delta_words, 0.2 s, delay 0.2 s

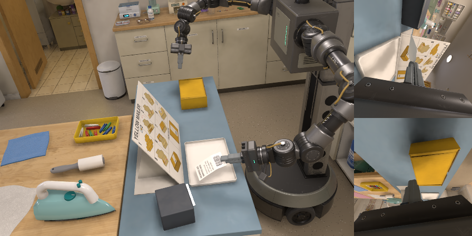R -61 725 1564, -15 83 -53, 98 20 5, 0. L 90 769 841, -96 22 19, -23 -97 -5, 0. Base. Camera 882, -6 56 83, 99 11 0

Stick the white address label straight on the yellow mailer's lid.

R right 0 tipaway 0 open 1 L left 9 up 8 away 127 cw 3 tipleft 1 close 1 B500500500
